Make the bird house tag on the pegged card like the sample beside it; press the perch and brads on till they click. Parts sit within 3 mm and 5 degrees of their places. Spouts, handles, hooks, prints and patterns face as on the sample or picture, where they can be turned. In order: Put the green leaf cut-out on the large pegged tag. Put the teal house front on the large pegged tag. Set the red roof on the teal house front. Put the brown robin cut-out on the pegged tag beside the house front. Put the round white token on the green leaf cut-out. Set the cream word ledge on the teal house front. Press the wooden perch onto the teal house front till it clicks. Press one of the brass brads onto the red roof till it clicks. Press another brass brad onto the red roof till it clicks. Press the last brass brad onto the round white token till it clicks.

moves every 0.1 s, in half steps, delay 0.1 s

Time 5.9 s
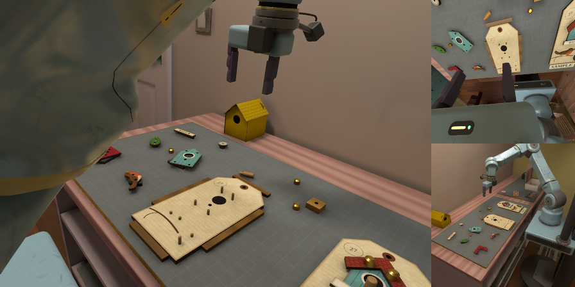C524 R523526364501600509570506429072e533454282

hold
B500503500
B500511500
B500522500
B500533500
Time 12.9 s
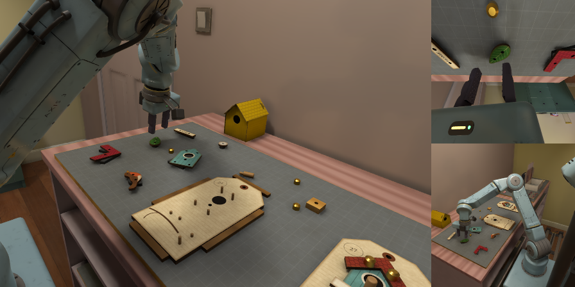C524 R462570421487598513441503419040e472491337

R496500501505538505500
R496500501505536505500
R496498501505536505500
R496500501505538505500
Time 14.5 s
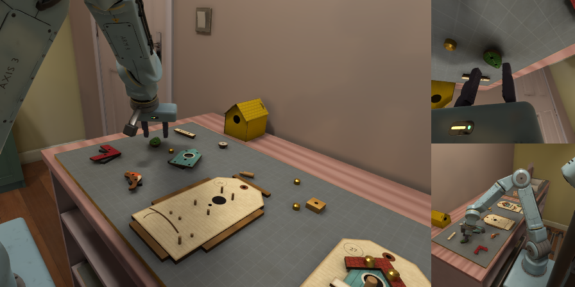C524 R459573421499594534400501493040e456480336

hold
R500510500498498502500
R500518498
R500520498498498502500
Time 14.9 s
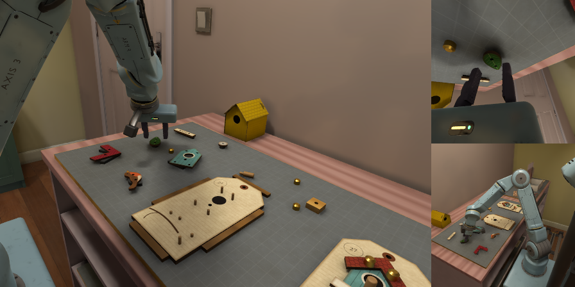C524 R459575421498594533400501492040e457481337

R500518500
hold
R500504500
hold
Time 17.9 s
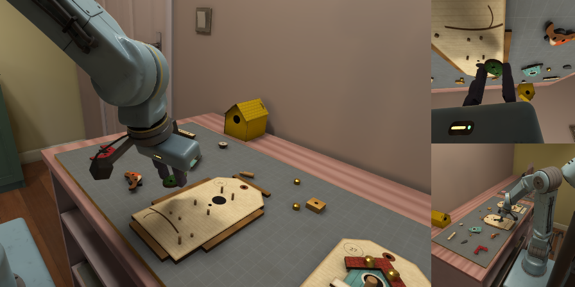C524 R485566348521594526421501561029e411467327

R530506414498524500500
R526508427500520500500
R517512450500514500500
R509520471498510500500
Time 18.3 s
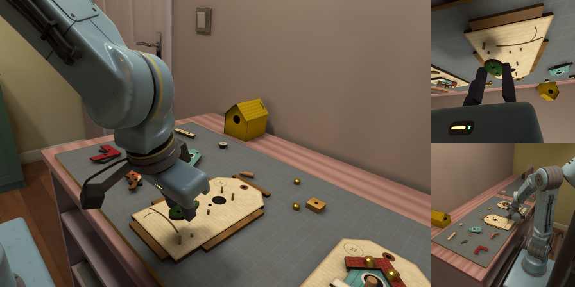C524 R490568335524594523429501570029e416467322

R504524487
R503522496
R500516500
hold
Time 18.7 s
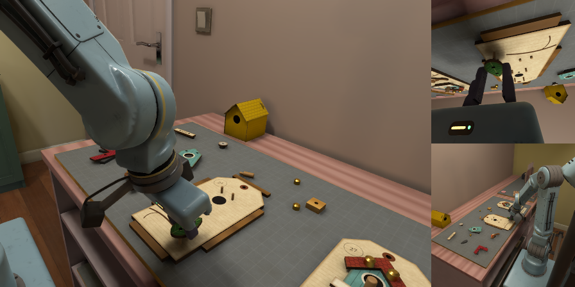C524 R491573333524594522430501572029e420467317

hold
hold
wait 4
R500504500502496502500
R498508500502492502500
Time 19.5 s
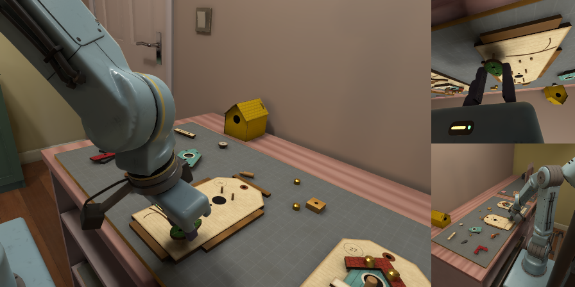C524 R491573333524594522430501571029e421467316

R500510500
R500510502
R500510500
R500510500
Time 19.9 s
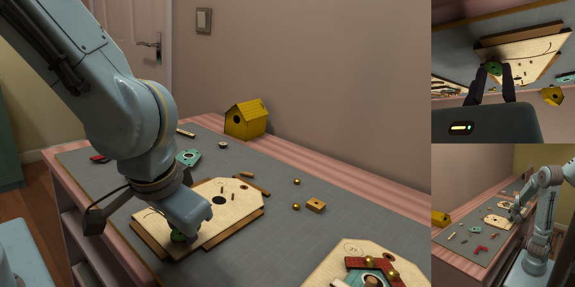C524 R491575333523594523428500569029e423468314

R500510500
R500510500
R498510500
R500508500
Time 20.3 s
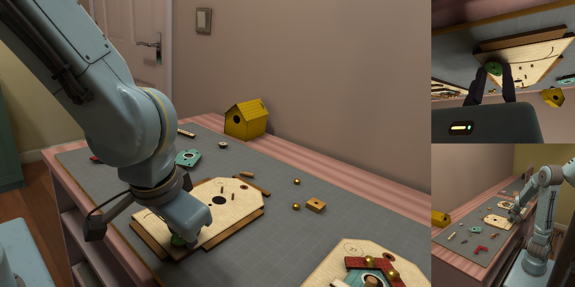C524 R490577333523594524428500569029e425468312

R500504500
hold
hold
R500500500500500500510
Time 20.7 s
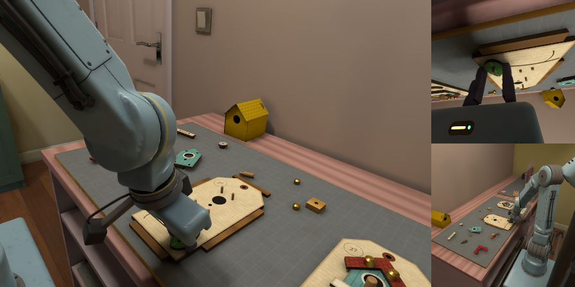C524 R490578333523594524428500569029e426468312

R500500500500500500507
hold
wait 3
R500500502
R498498502
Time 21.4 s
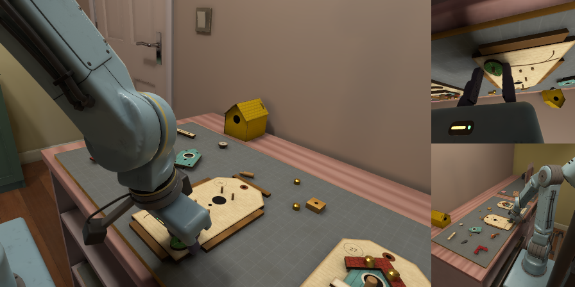C524 R490578333523594524428500569036e426468312

R498490502
R499478504
R499464516500496500500
R495456536500492500532
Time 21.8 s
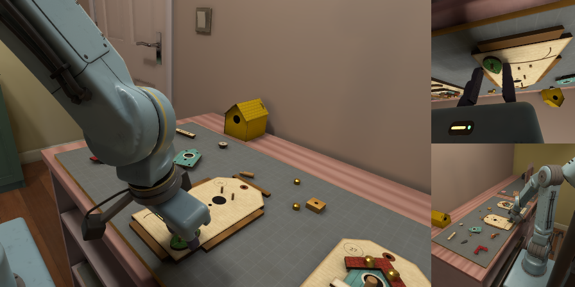C524 R490574334523594524428500569036e421468316

R492468564500488500500
R488482587500482500500
R486490599502480500500
R488492601502480500500
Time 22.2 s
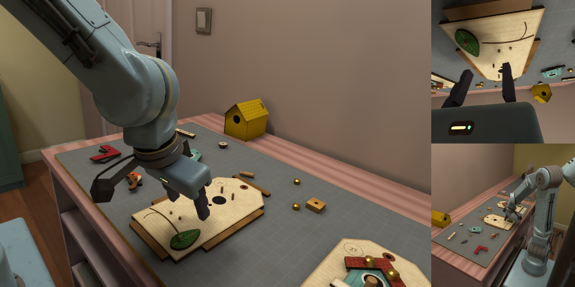C524 R488568349520595526421500561068e418467322

R487494603500478500500
R488496601500480500500
R486500601502480500500e559510486
R488502597502480500500e566514494
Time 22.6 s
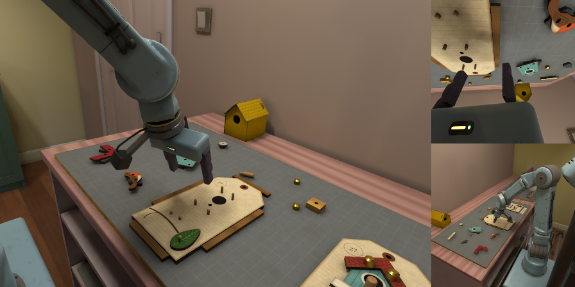C524 R485567372516595528412500548068e427468319

R488504597500480500500e568516506
R486506597500482500500e565518522
R488508589502482498500
R490508579500484498500
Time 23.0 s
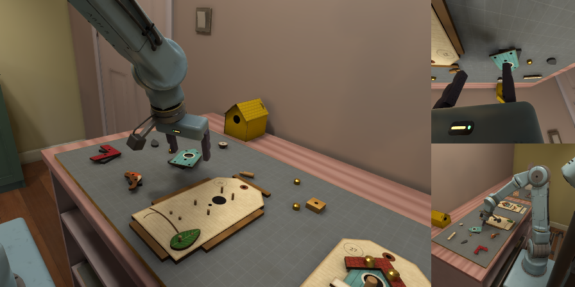C524 R482568393511594531406500534068e441472323

R492514557500488500500
R496524534
R499526514502498500500
R499524506
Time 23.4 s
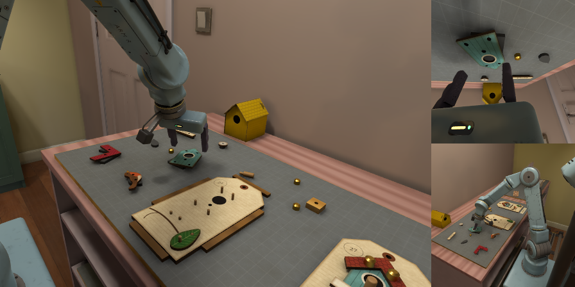C524 R481572404509594532404500527068e448475329

R498516498
hold
R500500500
hold
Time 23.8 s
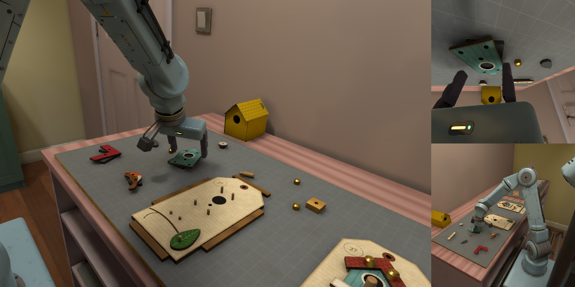C524 R481575404509594532404500527068e449476330

hold
R502504500
R502510502
R500514502
R500512500
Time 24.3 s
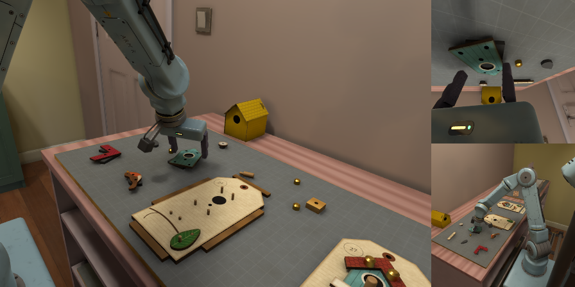C524 R481577404509594532404500527068e450476331

R500508498
hold
R500500500
R500500500500500500460
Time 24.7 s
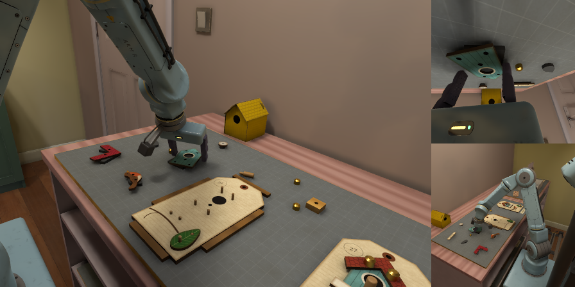C524 R481578404509594532404500527068e450477331

R500500500500500502460
R500500500500500500460
R500500500500500500460
R500500500498500500490
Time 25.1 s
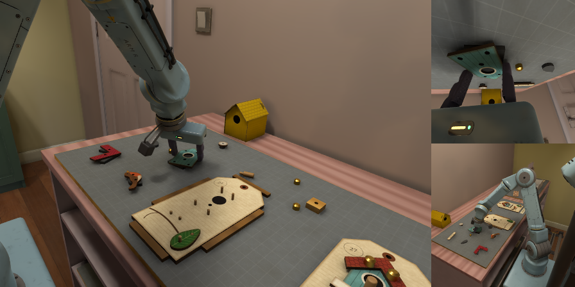C524 R481578404509594532404500527057e451477331

R502500500500500500490
R500500500500500500490
hold
hold
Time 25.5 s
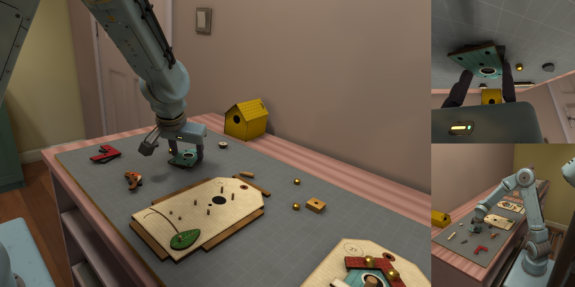C524 R481578404509594532404500527057e451477331

hold
hold
R500490500
R500478498
R506464487500504500500
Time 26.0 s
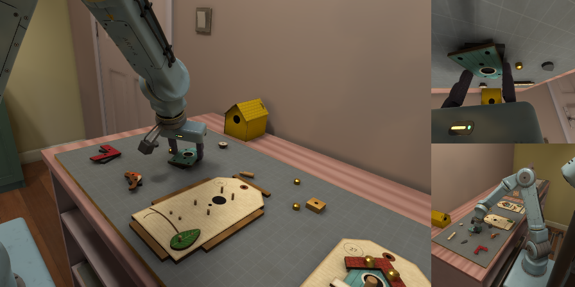C524 R481575404509594532404500527057e449476330

R515454472500510500500
R528462446500520500500
R538480424500528500500
R545492411500532500500
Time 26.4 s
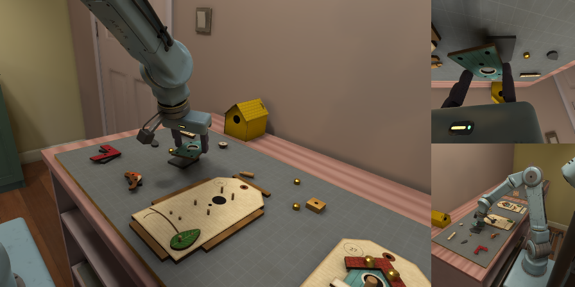C524 R488568390514594530410500543057e441472323

R547494409500534500500
R545498411500534500500
R544500415500532500500
R538502424500528500500
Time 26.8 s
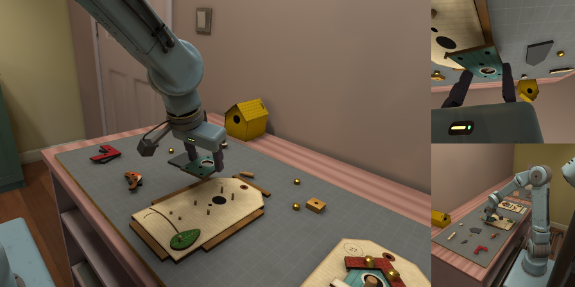C524 R496567373520594526421500562057e435470319

R532506437498522500500
R520512459498514500500e506502487
R510518477500510500500
R506522489
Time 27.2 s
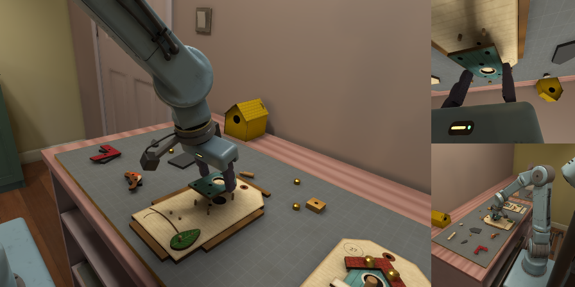C524 R501570363523594523430500571057e436471316

R501520496
R500512500
hold
hold
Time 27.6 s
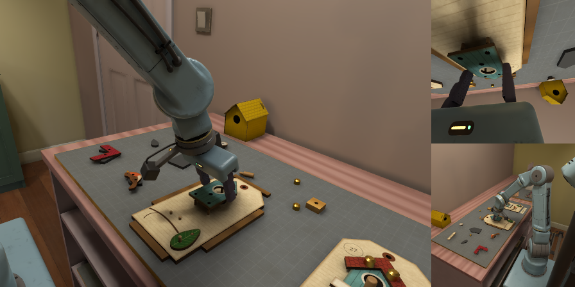C524 R501573363524594523430500572057e439472316

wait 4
R500502500
R500504500
R500508500500502500500
R500510500
R500510500
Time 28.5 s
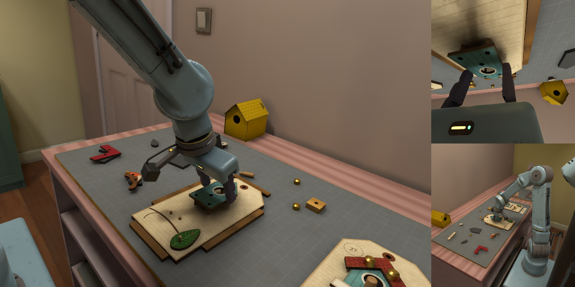C524 R502574363524594523431500572057e440472316

R500508500
R498508500
R498510500
R500510500
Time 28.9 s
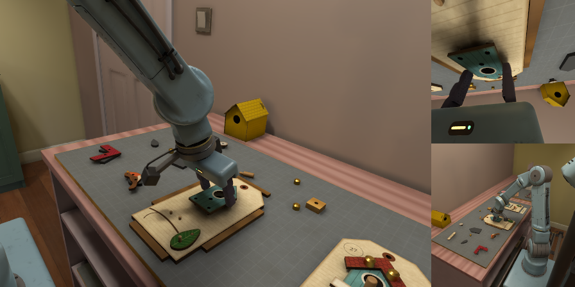C524 R501576363524594523431500572057e441472316

R500508500
R500506500
hold
hold
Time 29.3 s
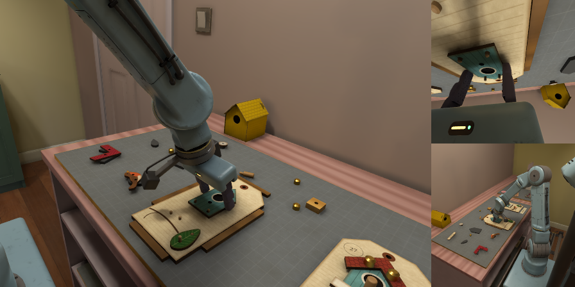C524 R501577363524594523431500572057e442473317

hold
R500500500500500500510
R500500500500500500507
hold
hold
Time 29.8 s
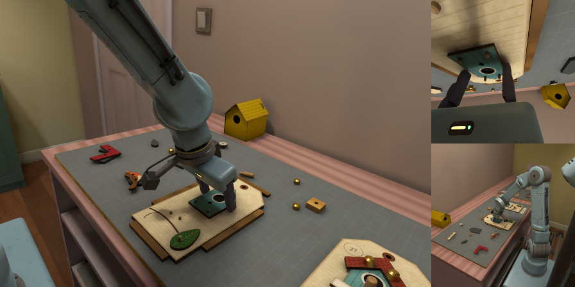C524 R501577363524594523431500572064e442473317

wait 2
R500500502
R498498502
R498488502
R497476504
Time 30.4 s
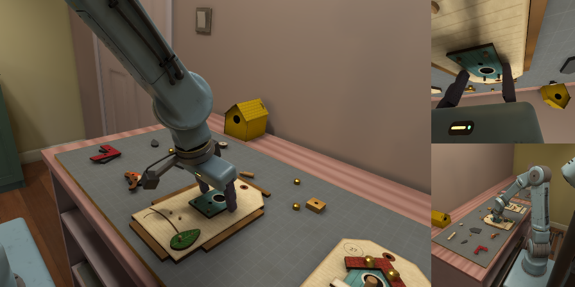C524 R501576363524594523431500572064e441472317

R485464514
R468460529500500500465
R448470551
R433484567500498500500
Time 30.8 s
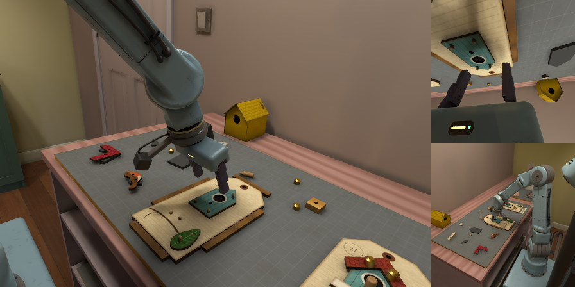C524 R494569370524594523431500572050e432470320

R424490571
R422492569
R417496562
R413496555500498502500
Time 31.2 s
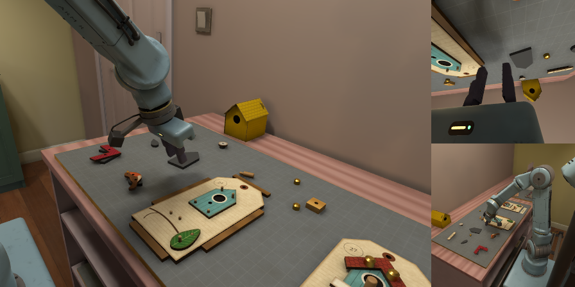C524 R475567386524594523430500572029e422468326

R407498550
R405502544
R402504535
R399506528498498500500
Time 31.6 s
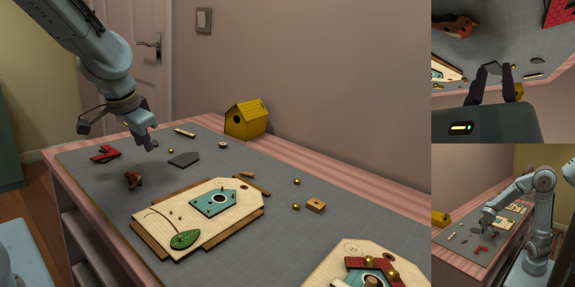C524 R456567394523594523430500571029e413467328

R406506523
R419510520
R442518516
R466526510
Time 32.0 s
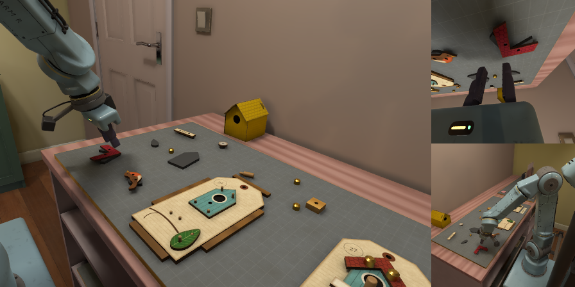C524 R439570398524594522429501571029e410467328

R487528504
R496524501e546504513
R500514500
R500506500
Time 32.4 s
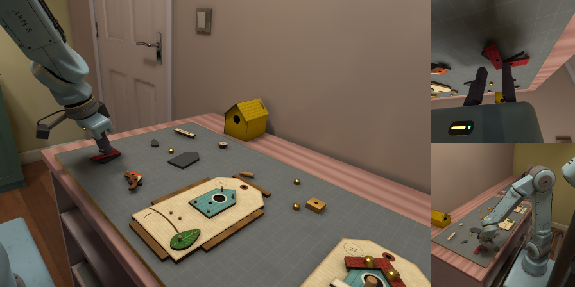C524 R437575399524595522429501571029e419468331

hold
hold
hold
R500506500
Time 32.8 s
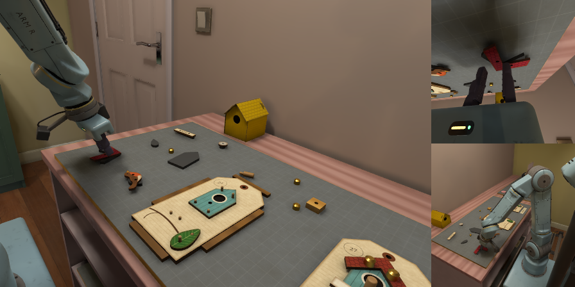C524 R437575399524595522429501571029e419468331

R500512500500500502500
R500516500
R500514500
R500508500
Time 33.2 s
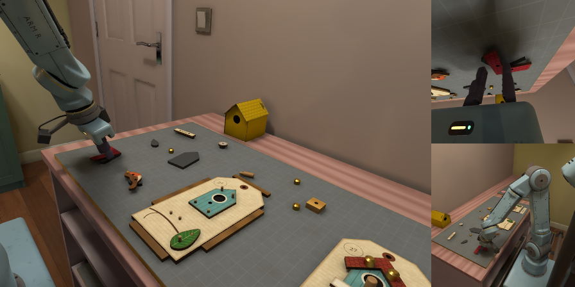C524 R437578399523595522429500571029e423469333

R500502500
hold
hold
R500500500500500500471
hold
